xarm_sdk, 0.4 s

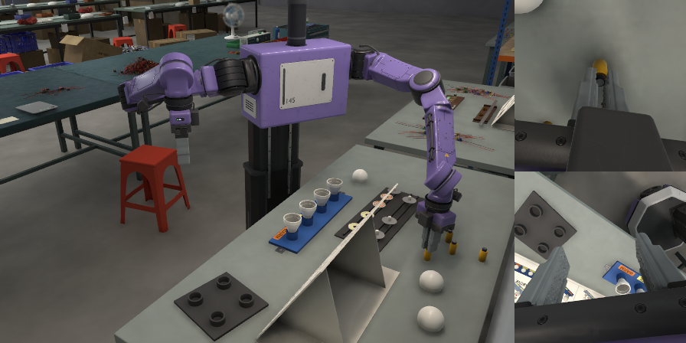R 310 -470 328, 0 0 -100, -97 24 0, 75. L 607 136 49, 0 0 -100, -100 -1 0, 11. Base. Camera 1333 -717 770, -82 37 -43, 41 91 -1
right.set_servo_cartesian([309.7, -469.7, 327.8, -179.8, -0.2, -103.9])
right.set_gripper_position(675)
left.set_servo_cartesian([606.8, 136.5, 48.7, 179.9, -0.1, -89.3])
left.set_gripper_position(101)
base.move(0.0, 0.0, 0.0)

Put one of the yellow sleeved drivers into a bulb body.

right.set_servo_cartesian([309.7, -469.5, 327.7, -179.8, -0.2, -103.9])
left.set_servo_cartesian([598.3, 132.5, 77.4, 180.0, -0.1, -89.2])
left.set_gripper_position(75)
